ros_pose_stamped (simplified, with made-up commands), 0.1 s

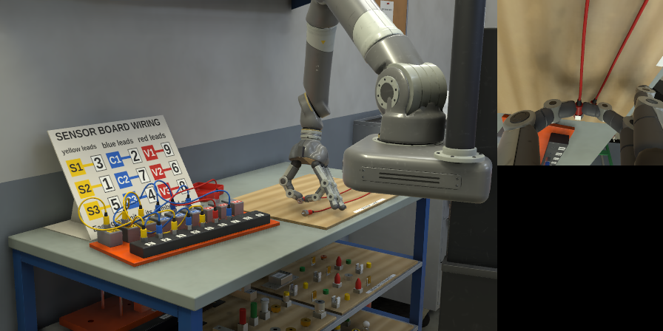R 392 -320 41, 1 26 -97, -99 10 2, 7, tips 0 -18 157, 30 105 172, 0 12 159, -30 106 171. Base. Camera -159 1385 506, 38 -90 -20, -92 -39 1
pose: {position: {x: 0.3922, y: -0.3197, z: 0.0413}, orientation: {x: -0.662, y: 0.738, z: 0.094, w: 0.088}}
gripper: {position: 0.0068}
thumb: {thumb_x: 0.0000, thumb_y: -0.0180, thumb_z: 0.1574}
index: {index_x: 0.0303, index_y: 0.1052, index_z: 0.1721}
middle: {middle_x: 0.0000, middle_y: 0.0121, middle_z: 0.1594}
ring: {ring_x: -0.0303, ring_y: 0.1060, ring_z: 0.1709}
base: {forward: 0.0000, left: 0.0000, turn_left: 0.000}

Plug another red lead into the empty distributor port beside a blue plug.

pose: {position: {x: 0.3920, y: -0.3197, z: 0.0543}, orientation: {x: -0.663, y: 0.738, z: 0.095, w: 0.089}}
gripper: {position: 0.0000}
thumb: {thumb_x: 0.0000, thumb_y: -0.0138, thumb_z: 0.1552}
index: {index_x: 0.0303, index_y: 0.1084, index_z: 0.1698}
middle: {middle_x: 0.0000, middle_y: 0.0061, middle_z: 0.1563}
ring: {ring_x: -0.0303, ring_y: 0.0995, ring_z: 0.1744}
base: {forward: 0.0001, left: 0.0000, turn_left: 0.000}
